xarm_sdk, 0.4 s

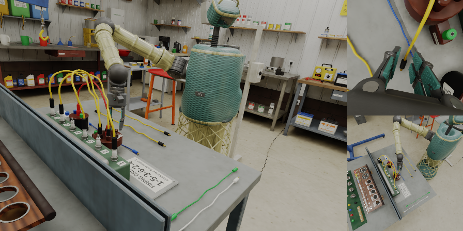R 732 -217 56, 18 11 -98, 51 -86 -1, 31. Base. Camera 1486 366 467, -87 -36 -34, -41 91 11
arm.set_servo_cartesian([731.7, -216.9, 55.8, -179.7, -12.2, 30.7])
arm.set_gripper_position(234)
base.move(0.0, 0.0, 0.0)

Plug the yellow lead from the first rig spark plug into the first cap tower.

arm.set_servo_cartesian([732.5, -216.5, 33.8, -179.7, -12.2, 31.7])
arm.set_gripper_position(174)
